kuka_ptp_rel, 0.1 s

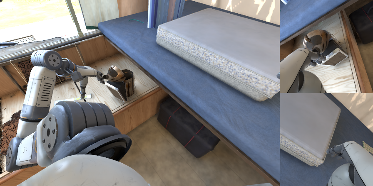R joints 117 4 -89 63 -99 85 -120, 540 43 479, 0 0 -100, 100 0 0, 96, tips 15 -12 123, 21 106 124, 4 106 125, -13 107 122, -28 104 102. L joints -43 25 87 120 71 -93 -20, 139 499 246, -6 -2 -100, -94 -33 6, 96, tips 15 12 123, 21 -106 124, 4 -106 125, -13 -107 122, -28 -104 102. Torso joints 282. Camera 85 62 669, 38 52 -76, 81 -59 0

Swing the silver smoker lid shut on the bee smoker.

L: PTP_REL {A1 0.49, A2 1.78, A3 -0.19, A4 -0.20, A5 -0.15, A6 0.15, A7 1.23}
